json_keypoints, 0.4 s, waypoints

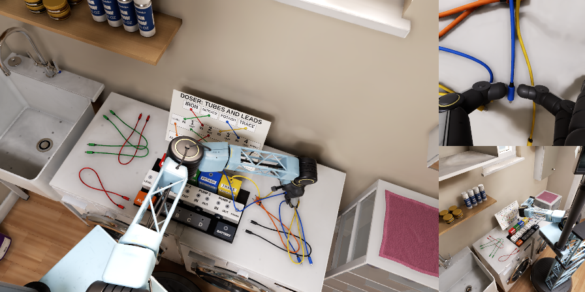R 804 -96 11, 2 8 -100, 57 82 8, 15, tips 0 -21 158, 30 122 159, 0 18 160, -30 124 157. Base. Camera 169 -161 1401, 39 28 -88, 64 -76 5
{"arm": {"points": [801.1, -105.9, 130.9, 793.5, -110.5, 10.0, 813.8, -81.6, 12.8], "thumb": [0.0, -20.6, 157.6], "index": [30.3, 122.5, 159.0], "middle": [0.0, 18.2, 159.7], "ring": [-30.3, 124.4, 157.2]}, "base": [0.0, 0.0, 0.000]}

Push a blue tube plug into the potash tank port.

{"arm": {"points": [802.2, -106.4, 127.9, 796.0, -109.2, 7.1, 813.8, -83.9, 9.6], "thumb": [0.0, -17.1, 157.6], "index": [30.3, 124.5, 157.0], "middle": [0.0, 15.2, 159.7], "ring": [-30.3, 124.5, 157.1]}, "base": [0.1, 0.0, 0.000]}
